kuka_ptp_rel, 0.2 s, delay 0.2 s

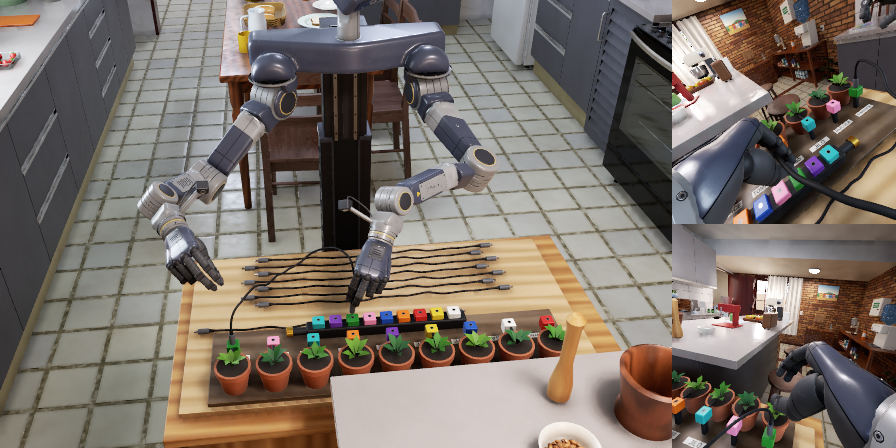R joints 45 64 -34 53 85 -56 -18, 711 -349 248, 41 58 -71, 89 -6 46, 25, tips 15 27 125, 24 67 125, 6 67 125, -10 40 66, -21 39 60. L joints 12 71 -75 66 47 -48 48, 661 -62 131, 11 -33 -94, -95 23 -19, 0, tips 15 -38 125, 23 -47 124, 6 -54 127, -10 -42 58, -22 -41 52. Torso joints 626. Base. Camera 1816 -194 1125, -82 7 -56, 9 100 -2

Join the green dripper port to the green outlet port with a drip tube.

R: GRIP(25.2)
L: PTP_REL {A1 -0.08, A2 -0.34, A3 -0.10, A4 -0.14, A5 -0.33, A6 0.29, A7 0.09}
